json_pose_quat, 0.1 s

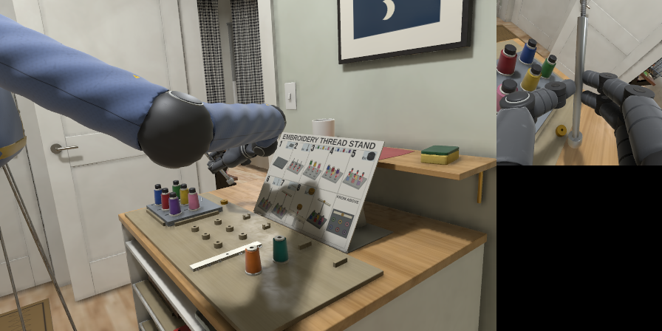R 725 32 191, -29 91 -28, 77 40 49, 5, tips 0 -15 176, 15 12 178, -15 13 177. Camera 344 -1099 422, 40 89 -21, 90 -42 -8
{"arm": {"position": [0.725, 0.032, 0.191], "rotation": [0.373, -0.283, -0.749, -0.469], "gripper": 0.005, "thumb": [0.000, -0.015, 0.176], "index": [0.015, 0.012, 0.178], "middle": [-0.015, 0.013, 0.177]}}

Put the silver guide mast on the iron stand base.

{"arm": {"position": [0.719, 0.059, 0.192], "rotation": [0.440, -0.351, -0.680, -0.470], "gripper": 0.000, "thumb": [0.000, 0.007, 0.166], "index": [0.015, -0.006, 0.169], "middle": [-0.015, -0.004, 0.170]}}
